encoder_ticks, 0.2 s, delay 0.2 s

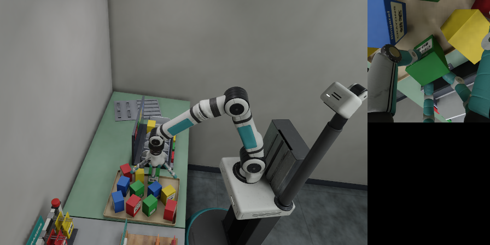R joints 14 21 115 0 44 88, 518 -113 97, -1 0 -100, -21 -98 0, 50, tips 0 -33 147, 113 -37 129, 19 27 147, -20 27 146, -113 -37 129. Torso joints 683. Base. Camera 654 774 1228, -21 -73 -65, -98 16 13
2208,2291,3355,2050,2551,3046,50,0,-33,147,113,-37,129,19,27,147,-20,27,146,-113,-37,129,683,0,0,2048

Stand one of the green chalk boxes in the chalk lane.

2208,2290,3355,2050,2551,3046,34,0,-28,146,107,-34,135,17,23,146,-19,26,146,-110,-36,132,683,0,0,2048
